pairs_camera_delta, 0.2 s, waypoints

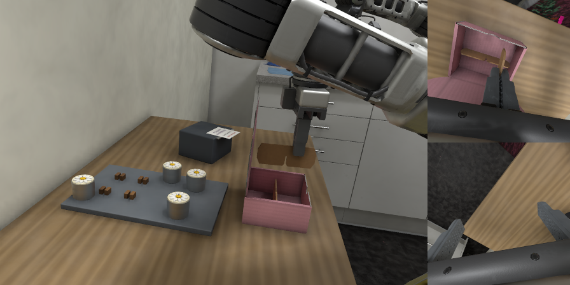R 317 -166 898, -8 94 35, -75 18 -64, 110. L 161 11 648, -8 94 34, -6 33 -94, 2. Base. Camera 374, 7 -94 -35

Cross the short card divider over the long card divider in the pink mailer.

R: position x=+0 y=+0 z=+0 | L: position x=-3 y=+21 z=+23 rotation rx=+0.2 ry=+4.1 rz=+1.3 grip=+2 | base forward=+0 left=+0 turn_left=+0.0
